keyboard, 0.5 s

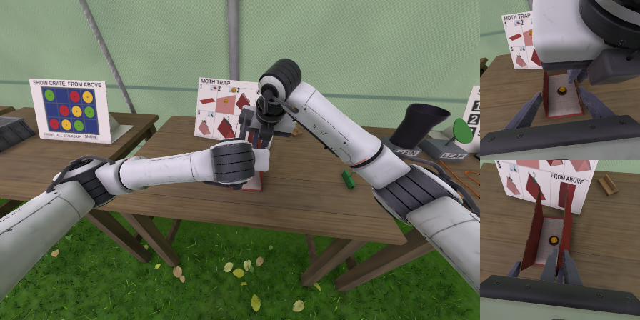R 61 321 426, -5 90 43, 99 10 -11, 15. L 10 326 387, 8 61 79, 99 0 -10, 94. Base. Head 6 41. Camera 492, 0 66 75, 100 0 0

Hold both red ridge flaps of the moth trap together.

R> r22 s1 z11 L> f1 x1
